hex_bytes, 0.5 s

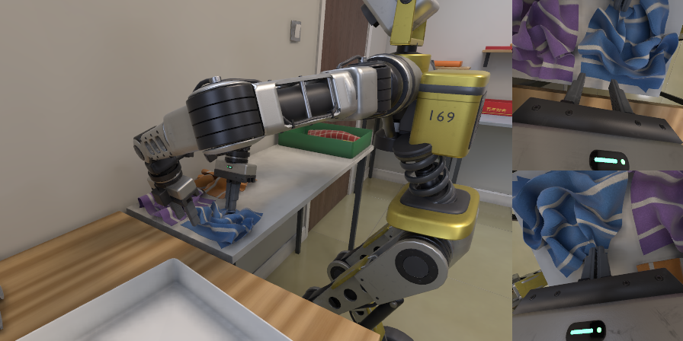R -66 395 772, -12 96 -25, -80 6 60, 2. L -163 374 669, 21 94 26, 79 -1 -62, 44. Base. Camera 413, 0 35 94, 100 -1 0

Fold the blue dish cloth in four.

7C780F7317A18397FCFFF82D7BF84C8236BE7E8A33800800800
